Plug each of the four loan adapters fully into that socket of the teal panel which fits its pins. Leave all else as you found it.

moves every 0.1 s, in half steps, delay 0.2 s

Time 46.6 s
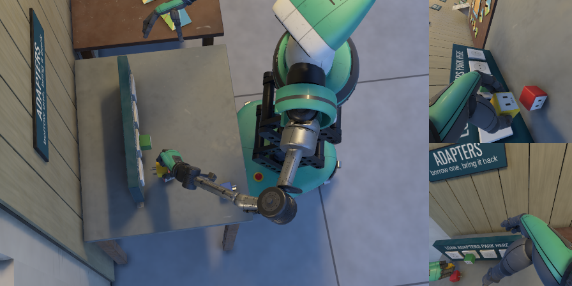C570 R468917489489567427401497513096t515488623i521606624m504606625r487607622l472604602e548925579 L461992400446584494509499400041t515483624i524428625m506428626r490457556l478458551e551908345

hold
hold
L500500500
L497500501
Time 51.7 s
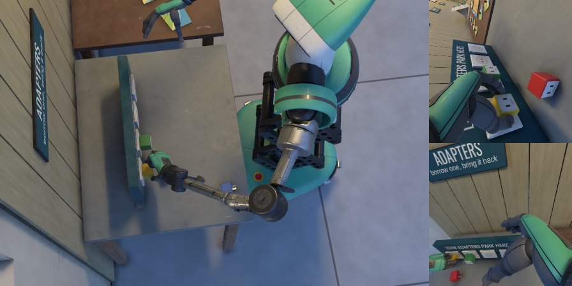C570 R468917489489567427401497513096t515488623i521606624m504606625r487607622l472604602e548925579 L455989399443582493508496400049t518487625i524423626m506423626r490457556l478459550e548908346

L590468495509506480500t498508500r500501504l501500504
L594478479515514460500r500502506l501500502
L589490468521514443500r500501505l500500502
L582498461522510432500r500501505
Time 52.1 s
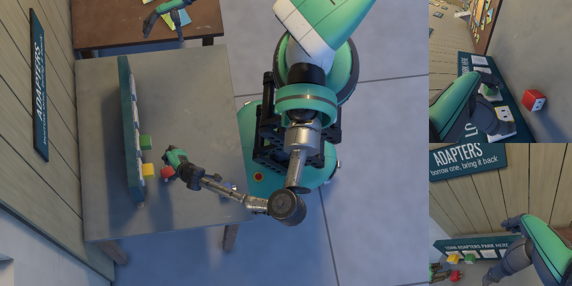C570 R468917489489567427401497513096t515488623i521606624m504606625r487607622l472604602e548925579 L474984398455589499503501400073t516497625i524409626m506409625r490459561l478460555e561903342

L579508457518502423500r500500502
L580518455513492416500r500500501l500500502
L576528458503480412500
L568536465497474416500l501501502
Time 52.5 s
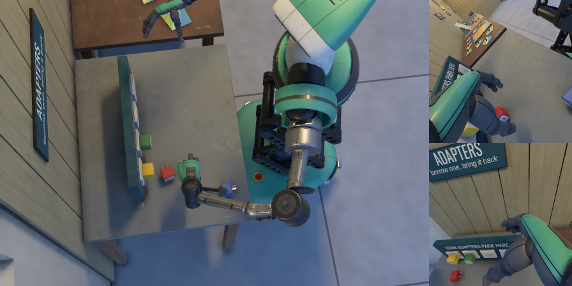C570 R468917489489567427401497513096t515488623i521606624m504606625r487607622l472604602e548925579 L493986390506599512506512401074t515497625i524409626m506409625r490460566l478460557e560904342

L552540477492476436500
L535538487493484459500
L519524495497492480500
hold
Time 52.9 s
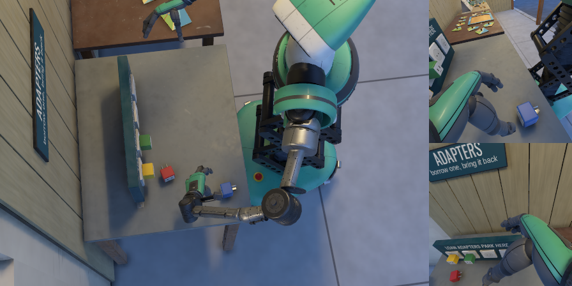C570 R468917489489567427401497513096t515488623i521606624m504606625r487607622l472604602e548925579 L506993384549586514525502403074t515497625i524409626m506409625r490460566l479461559e554908344

hold
hold
L507518499498502499500t500495500i500503500m500505500
L516538500
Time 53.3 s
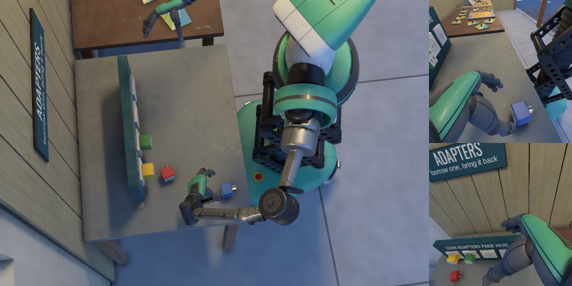C570 R468917489489567427401497513096t515488623i521606624m504606625r487607622l472604602e548925579 L507994384551585515526501404074t515497625i524409626m506409625r490460566l479461559e554908344

L525552500i500503500m500505500
L529554502499502502500t500496500i500503500m500505500
L528548504t500496500i500504500m500505500
L524540507m500505500
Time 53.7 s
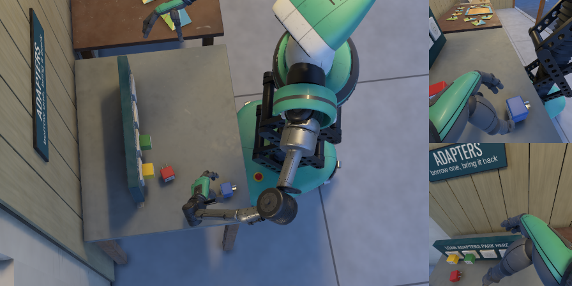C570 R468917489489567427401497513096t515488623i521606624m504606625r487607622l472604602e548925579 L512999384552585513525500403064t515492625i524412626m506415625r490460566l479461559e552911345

L518528505t499496500i500504500m500505500e491504504
L510518503t499496500i500504500m500505500
Lt500496500i500504500m500505500
L504502500t500496500i500504500m500505500
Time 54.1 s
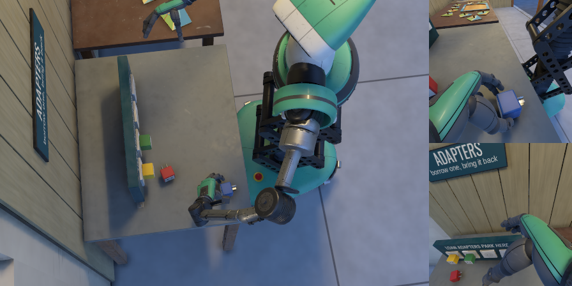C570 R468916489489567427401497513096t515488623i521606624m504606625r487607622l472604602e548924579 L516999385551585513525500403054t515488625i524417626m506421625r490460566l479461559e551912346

Lt500496500i500505500m500505500
L500500500t500496500i500505500m500505500
Lt500501500i500505500m500501500
Li500506500m500499500
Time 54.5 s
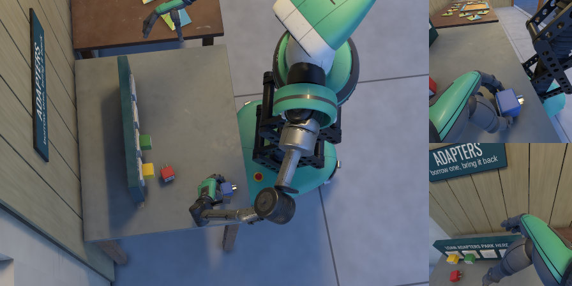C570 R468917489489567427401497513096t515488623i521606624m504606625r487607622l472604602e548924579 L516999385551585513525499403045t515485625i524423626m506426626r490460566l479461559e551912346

Li500506500
Li500506500
Lt500494499i500503499m500503499
Lt501485498i499505498m500507498r500500498l500499498
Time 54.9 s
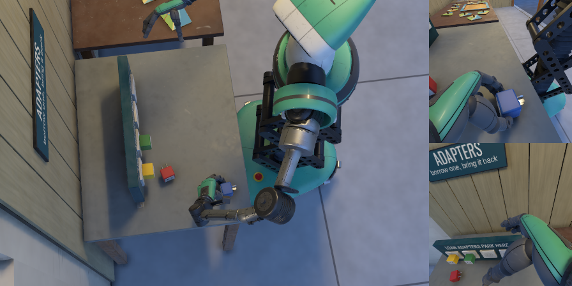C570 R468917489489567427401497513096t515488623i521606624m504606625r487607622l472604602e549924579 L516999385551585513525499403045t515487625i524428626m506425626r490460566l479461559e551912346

Lt502477496i499509498m500510497r500500497
Lt502477496i499511498m500510498l501500497
L501496503i499512497m500511497r500500497l501500498
L495480513t502478496i498513497r500500497l501500498
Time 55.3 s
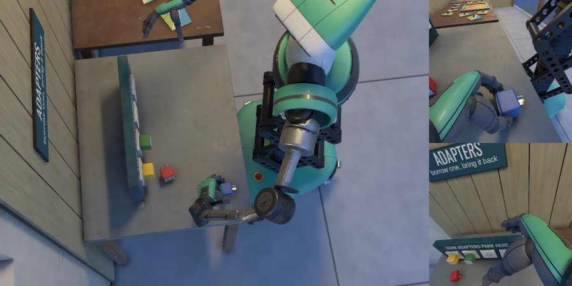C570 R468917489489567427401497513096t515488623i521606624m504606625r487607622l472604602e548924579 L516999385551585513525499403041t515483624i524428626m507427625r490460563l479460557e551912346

L484462528498504503500m499511497l500500498
L470452557493526517500r500500497l500500498
L459452585486550533500
L451460599484562544500t502477495m500510497r499500497l500499498
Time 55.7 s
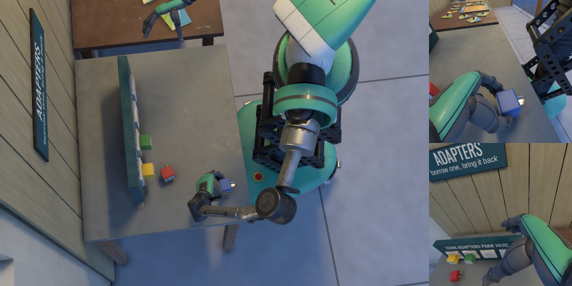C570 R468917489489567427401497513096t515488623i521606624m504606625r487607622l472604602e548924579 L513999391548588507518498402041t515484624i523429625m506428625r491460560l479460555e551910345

L451470599487566548500
L455478596490568550500e444502526
L455482592492568551500r500499499l500499498e442500529
L456484587494568552500e446502531
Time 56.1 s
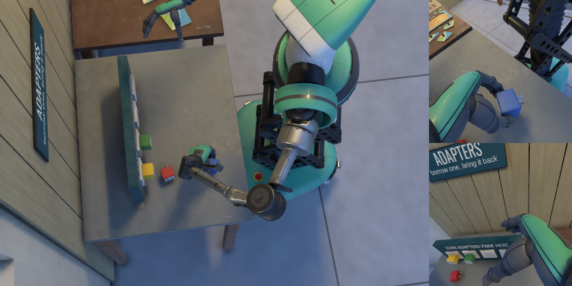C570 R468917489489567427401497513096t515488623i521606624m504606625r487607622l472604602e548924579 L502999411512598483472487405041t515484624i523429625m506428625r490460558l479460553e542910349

L458488587496568553500e448504535
L457490586500568553500r500499499e453504535
L456492583500566553500
L453494579502566554500
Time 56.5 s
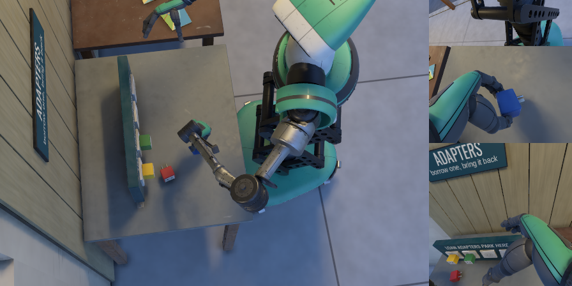C570 R468917489489567427401497513096t515488623i521606624m504606625r487607622l472604602e548925579 L491996430465593485438466429041t515484624i523428625m506428625r490459557l478459551e530911357

L453498579502566554500r500498499
L452500577503564557500
L451500576503564557500
L447502574502562558500
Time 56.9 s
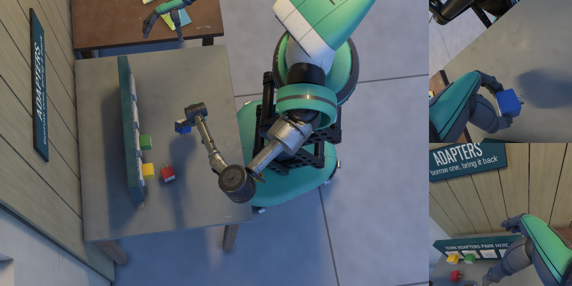C570 R468917489489567427401497513096t515488623i521606624m504606625r487607622l472604602e548925579 L479994449430571512431439461041t515484624i523428625m506428625r490457556l478459551e523914364

L442504571503562559500e478514531
L441506568502560561500
L436504565502558563500
L433506563502556565500
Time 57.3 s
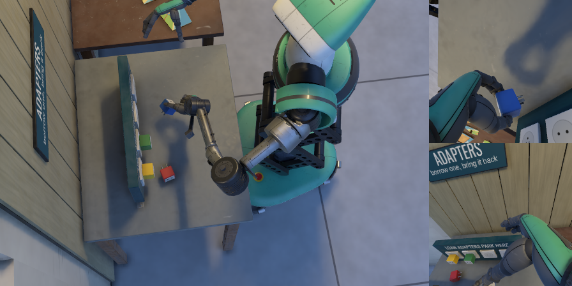C570 R468917489489567427401497513096t515488623i521606624m504606625r487607622l472604602e548925579 L467993466420536548453413487041t515484624i523428625m506428625r490457556l478459551e518917372

L429506557502552563500
L437508538500538548500
L449506517499522530500
L469502503499508513500
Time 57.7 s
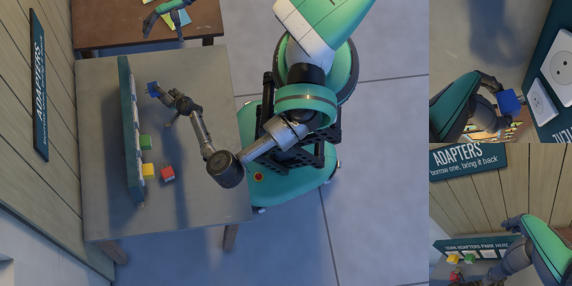C570 R468917489489567427401497513096t515488623i521606624m504606625r487607622l472604602e548925579 L454993480435503576491400497041t515484624i523428625m506428625r490457556l478459551e515925379

hold
hold
hold
hold
hold
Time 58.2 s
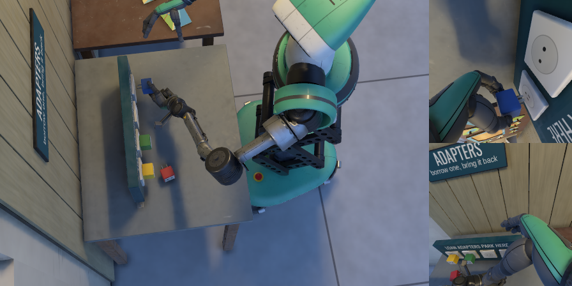C570 R468917489489567427401497513096t515488623i521606624m504606625r487607622l472604602e548925579 L450993480437500578497400498041t515484624i523428625m506428625r490457556l478459551e515926381

L498502499t501477496i500512498
L497504498499502502500
L497504498498502503500
L495504497498502503500
L492502498
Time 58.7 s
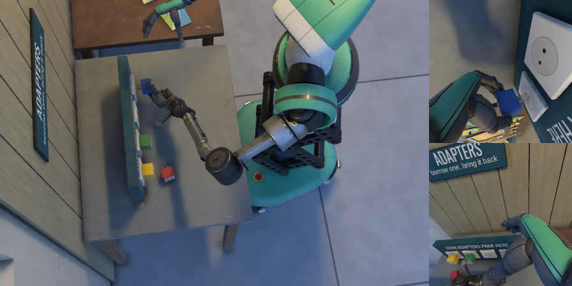C570 R468917489489567427401497513096t515488623i521606624m504606625r487607622l472604602e548925579 L449994480438500578498400498041t515484625i525429626m507428625r490457556l478459551e515926381

L492500498
L491500500
L491500500
L491498500
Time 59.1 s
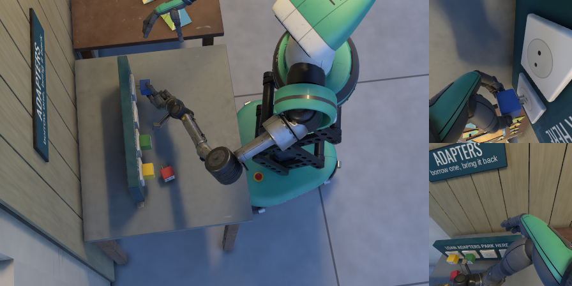C570 R468917489489567427401497513096t515488623i521606624m504606625r487607622l472604602e548925579 L448994480438499579499400499041t515484625i525429626m507428625r490457556l478459551e514926382

L491498500
L491500500
L494500499
hold
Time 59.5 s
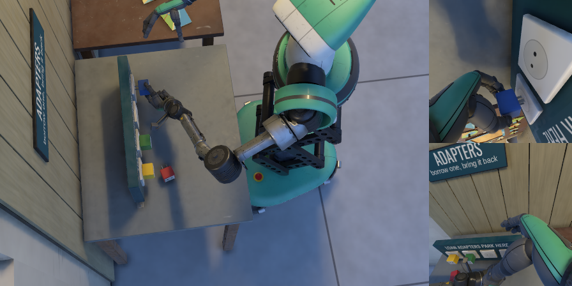C570 R468917489489567427401497513096t515488623i521606624m504606625r487607622l472604602e548925579 L446994480438499579499400498041t514484625i525429626m507428625r490457556l478459551e514925383

hold
L489498499t505466490i497517495m499516494r499500501
L483498497t506456484i497522493m499521491
L479498497501500498500t507455483i497523492
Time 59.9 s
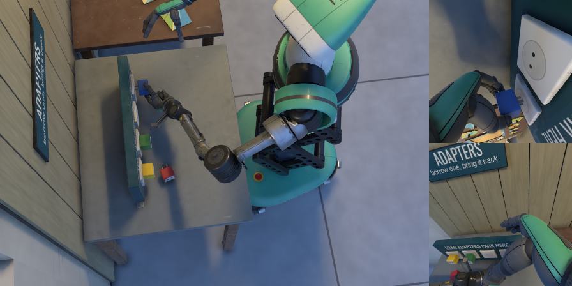C570 R468917489489567427401497513096t515488623i521606624m504606625r487607622l472604602e548925579 L446995479438499579499400498040t514484624i525429626m507428625r490457556l478459551e514925383

L477496496503500495500t508454482i497525492m499524490r500500499
L472494496506498494500
L468492496508498491500
L468490496510498490500
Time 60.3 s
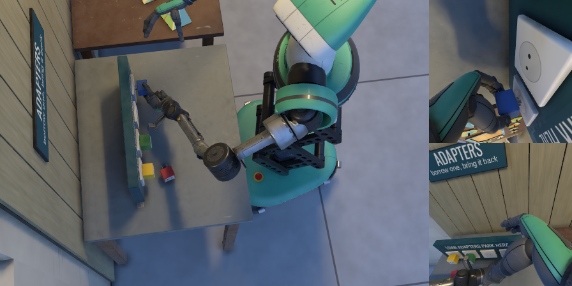C570 R469916489489567427401497513096t515488623i521606624m504606625r487607622l472604602e548925579 L444994479439499579497400497039t512483624i524429626m507428625r490457556l478459551e512923384

L463488496509498491500t509454483m499523491
L465488497
hold
hold
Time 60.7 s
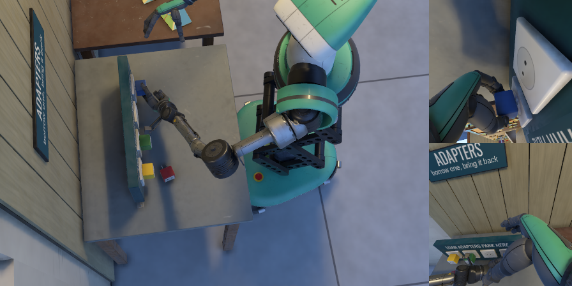C570 R469916489489567427401497513096t515488623i521606624m504606625r487607622l472604602e548925579 L442994479439499579489401490039t507482624i523429625m506427625r490457556l478459551e510920386

hold
L486494501496498507500t511458485i498523493m499523492
L494496503491498511500t510466490i499519495m499519494l500499500
L500498504491498511500t508472493i499516496m499516495
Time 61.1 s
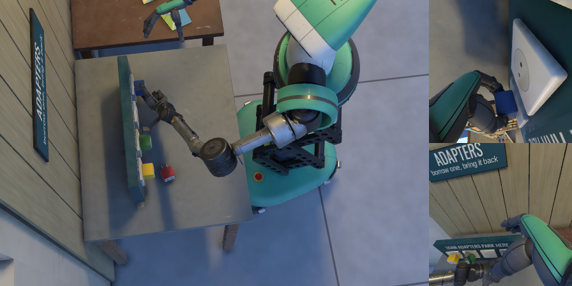C570 R469916489489567427401497513096t515488623i521606624m504606625r487607622l472604602e548925579 L442994479439499580489401491039t508482624i523429626m506427625r490457556l478459551e510920386

L503498504495498509500t506476495i499514497m500513496
L501498503497498505500t503479496i499512497m500511497
Lt501481497i499511498m500510498
L499498502t500482497i499510498m500509498
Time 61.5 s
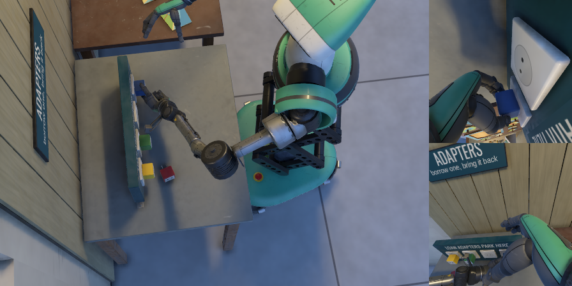C570 R468917489489567427401497513096t515488623i521606624m504606625r487607622l472604602e548925579 L443994479438499579495400495040t512483624i524429626m506427625r490457556l478458551e512922384

Lt500483497m500508498
Lt499487498i499507498m500506498
L502498501t500496500i500503500m500502500
Lt500501500i500499500m499500500
L504498500t500501500i500499500m500499500
L508498498t500502500i500498500m500498500
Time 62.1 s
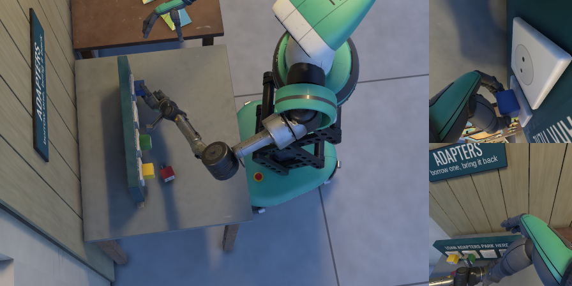C570 R468917489489567427401497513096t515488623i521606624m504606625r487607622l472604602e548925579 L443994479438500579495400496043t513485624i524428626m507426626r490457556l478458551e512923384

L525500493t500502500i500498500m500498500
L543500485t500505500i500494500m500495500r500501501l500501501
L565500474t501508499i499488499m500490499r500501502l501503503
L579496466503498499500t502512499i499485499m500486499r500502506l500501504
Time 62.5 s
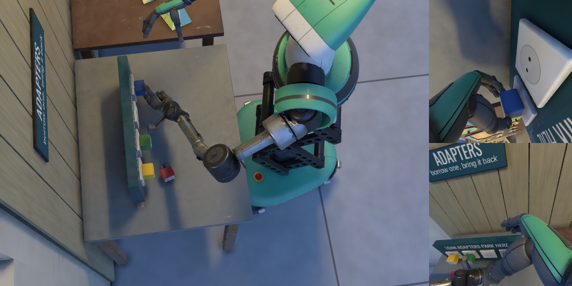C570 R468917489489567427401497513096t515488623i521606624m504606625r487607622l472604602e548925579 L448994477438500579495400496049t513487624i524424626m507423626r490457556l478458551e515924380

L578480454519486487500t502508500r500501504l501502504e573526424
L568462444538472473500i500494500r500503504l501501505e587524418
L553454438552462460500r500502504l500500503e590516425
L543456439559458453500l500500503e591512436
